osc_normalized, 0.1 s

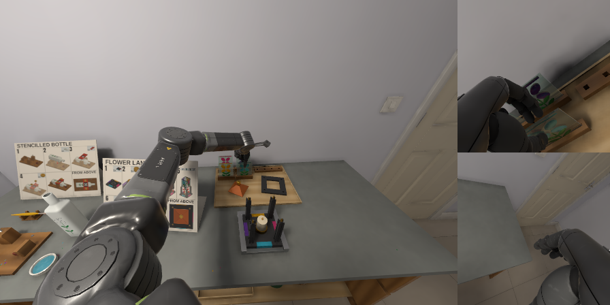R 418 -127 522, 0 0 -100, 100 0 0, 96, tips 15 -12 123, 21 106 124, 4 106 125, -13 107 122, -28 104 102. L 614 482 116, 0 0 -100, -70 -72 0, 21, tips 15 -29 125, 23 -64 125, 6 -65 126, -10 -40 66, -21 -39 59. Base. Head 44 31. Camera 76 64 630, 59 59 -54, 70 -72 -3

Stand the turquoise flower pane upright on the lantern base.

[0.000, 0.000, 0.000, 0.000, 0.000, 0.000, -1.00, 0.000, 0.000, 0.000, 0.000, 0.000, 0.000, 0.000, 0.000, 0.000, 0.000, 0.000, 0.000, 0.000, 0.000, 0.000, 0.001, 0.002, -0.002, 0.000, 0.000, 0.000, 0.68, -0.002, -0.032, 0.001, 0.000, 0.019, 0.000, 0.000, 0.028, 0.005, 0.000, 0.000, 0.000, 0.000, 0.000, 0.000, 0.000, 0.000, 0.000, 0.000, 0.000]
